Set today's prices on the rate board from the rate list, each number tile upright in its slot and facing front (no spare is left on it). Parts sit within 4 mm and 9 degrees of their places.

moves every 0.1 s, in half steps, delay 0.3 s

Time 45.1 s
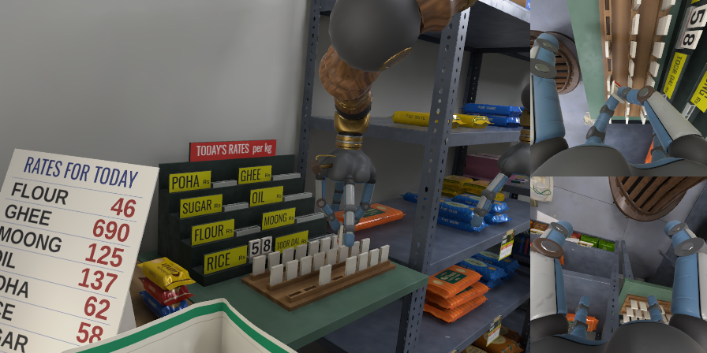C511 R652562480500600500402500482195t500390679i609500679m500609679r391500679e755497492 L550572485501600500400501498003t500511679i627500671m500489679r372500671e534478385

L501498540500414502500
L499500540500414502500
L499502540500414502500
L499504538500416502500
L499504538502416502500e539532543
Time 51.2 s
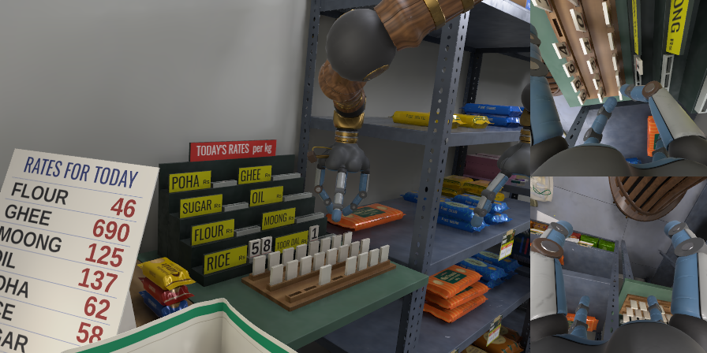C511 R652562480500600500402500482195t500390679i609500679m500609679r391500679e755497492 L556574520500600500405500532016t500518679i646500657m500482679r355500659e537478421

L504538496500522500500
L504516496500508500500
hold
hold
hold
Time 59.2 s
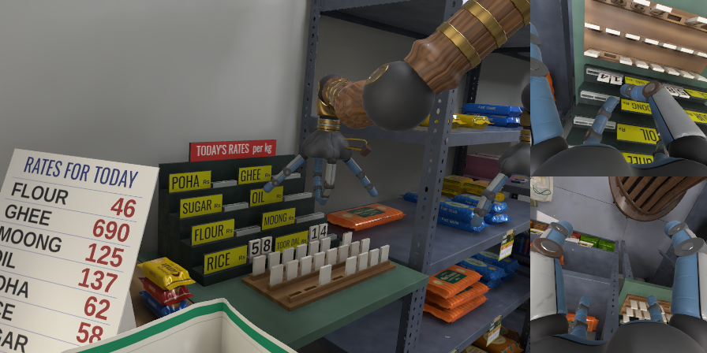C511 R652562480500600500402500482195t500390679i609500679m500609679r391500679e755497492 L543566521499600502505502400016t500518679i646500658m500482678r354500657e552497415

L485490466498582498500
L483496466498582500500
L485500466498582500500e465460479
L485506466500582500500e466460481
L485510468500582500500
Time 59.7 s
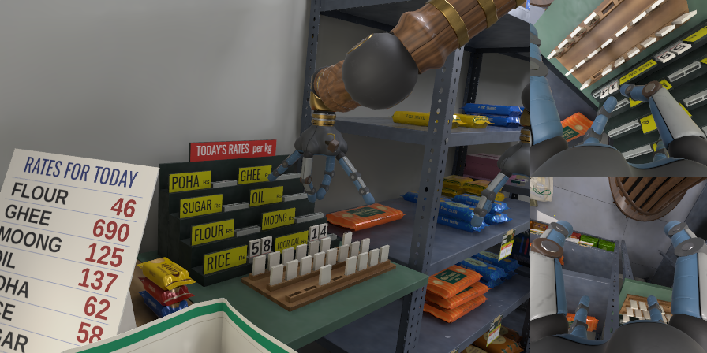C511 R652562480500600500402500482195t500390679i609500679m500609679r391500679e755497492 L538562512500600501432501427016t500518679i646500658m500482678r354500657e541488407

L485516470498582500500
L489520474498582500500
L491526478500582500500
L493530480500582498500
L492540482500578498500
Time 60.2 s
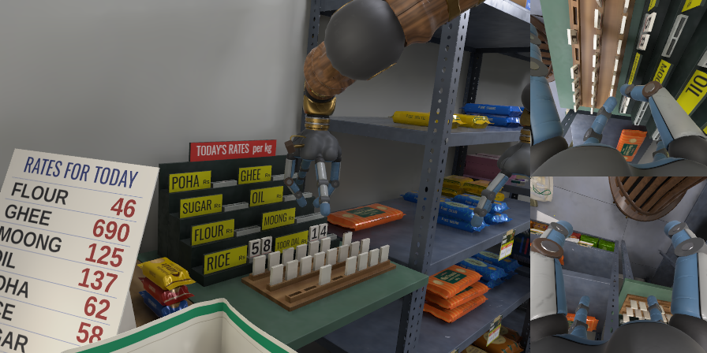C511 R652562480500600500402500482195t500390679i609500679m500609679r391500679e755497492 L533565504500600500400500498016t500518679i646500658m500482678r354500657e533478400

L494554484500568500500
L494560486502550500500
L498556490502530500500e506508514
L502540494500514502500
L502516498
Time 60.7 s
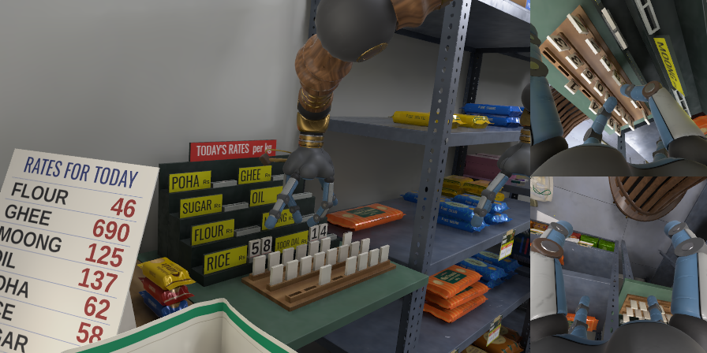C511 R652562480500600500402500482195t500390679i609500679m500609679r391500679e755497492 L531577499500600499425501567016t500518679i646500658m500482678r354500657e530473400

hold
hold
hold
L504514498
L504530498502500500500t500498500m500502500
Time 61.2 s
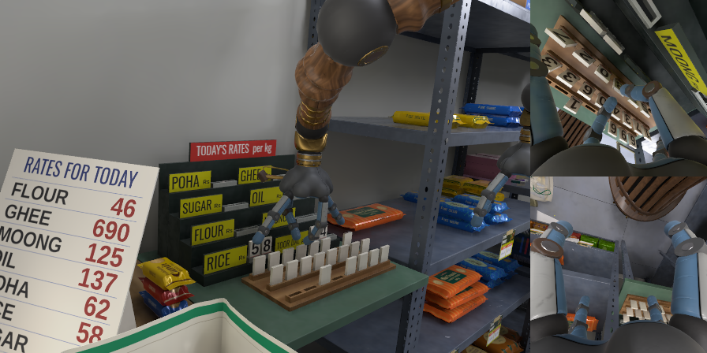C511 R652562480500600500402500482195t500390679i609500679m500609679r391500679e755497492 L530586498500600499436501577016t500518679i646500658m500482678r354500657e531474402

L504530500t500497498i498500502m500504498r501500501
L502518498t500498500i501500500m500501500r501500500
L502508498t500496500m500504500
Lr499500499
Lt500496501m500504501
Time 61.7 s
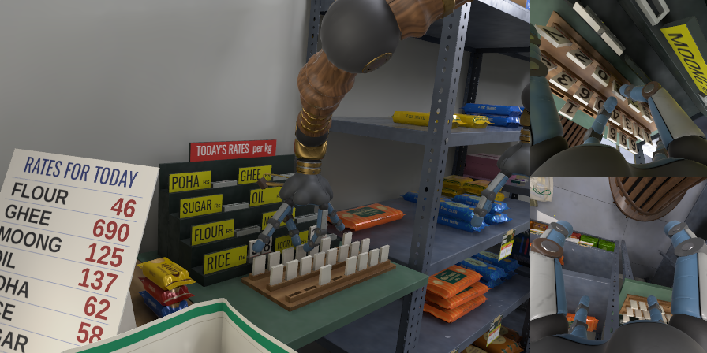C511 R652562480500600500402500482195t500390679i609500679m500609679r391500679e755497492 L530591498500600500436500577013t500516678i646500658m500484678r354500658e533477402

Lt500496500m500504500
Lt500495500m500505500
Lt500498499m500503498r498500498
Lt500496497i497500502m500507495r501500501
Li494500505r504500503
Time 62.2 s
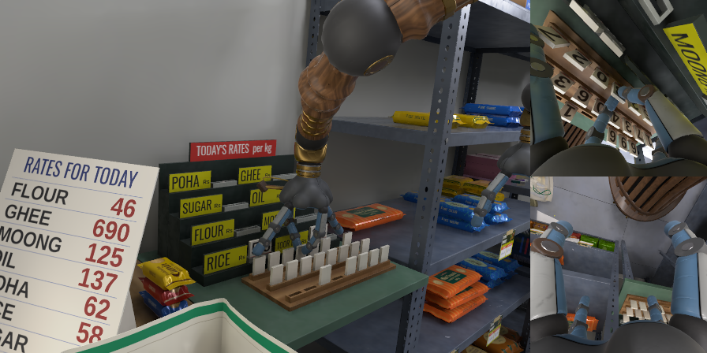C511 R652562480500600500402500482195t500390679i609500679m500609679r391500679e755497492 L530592498500600500436500577005t500512679i646500658m500487679r356500660e533477403

Lt500494497i493500506m500508496r506500504
L502492498500498500500t500495498i496500503r506500504
L504474498r508500506
L504452500500494498500i497500502r508500505
L502430500500486498500r508500505
